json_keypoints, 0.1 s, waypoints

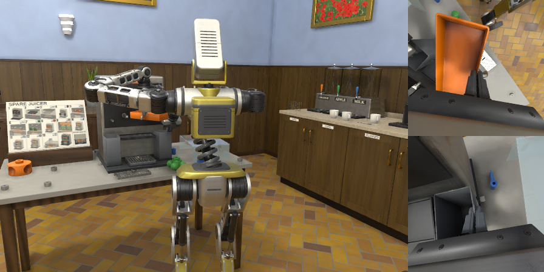R 549 157 166, 49 18 -86, 31 -95 -2, 3. L 310 290 331, -1 0 -100, -82 57 1, 2. Base. Camera -1352 245 565, 96 -16 -21, -16 -99 2
{"right": {"points": [490.7, 136.0, 268.5, 545.4, 167.7, 165.9, 552.5, 146.3, 165.5]}, "left": {"points": [310.7, 290.1, 450.5, 300.5, 296.5, 330.6, 318.7, 283.9, 330.4]}, "base": [0.0, 0.0, 0.000]}

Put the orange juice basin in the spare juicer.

{"right": {"points": [496.5, 138.1, 268.7, 551.9, 168.7, 166.2, 558.2, 149.5, 165.9]}, "left": {"points": [310.1, 290.6, 451.2, 300.8, 296.3, 331.3, 317.3, 284.9, 331.2]}}
